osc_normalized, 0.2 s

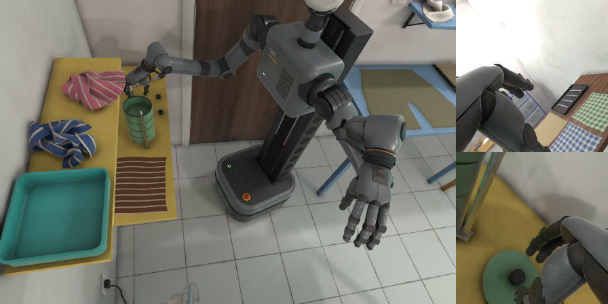R 597 -339 75, 1 0 -100, 99 -11 1, 47, tips 16 15 124, 26 78 125, 6 79 125, -15 79 121. L 357 579 469, 36 35 -86, -61 -61 -50, 96, tips 17 13 122, 29 -106 123, 6 -107 125, -18 -107 121. Base. Camera 768 619 1026, -36 -45 -82, -88 45 14

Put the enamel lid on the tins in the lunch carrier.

[0.035, -0.016, -0.068, 0.000, 0.009, -0.001, 0.02, 0.000, 0.000, 0.000, 0.000, 0.000, 0.000, 0.000, 0.000, 0.000, 0.000, 0.000, 0.000, 0.000, 0.000, 0.000, 0.000, 0.000, 0.000, -1.00, 0.000, 0.000, 0.000, 0.000, 0.000, 0.000, 0.000, 0.000, 0.000, 0.000, 0.000, 0.000, 0.000, 0.000, 0.000]
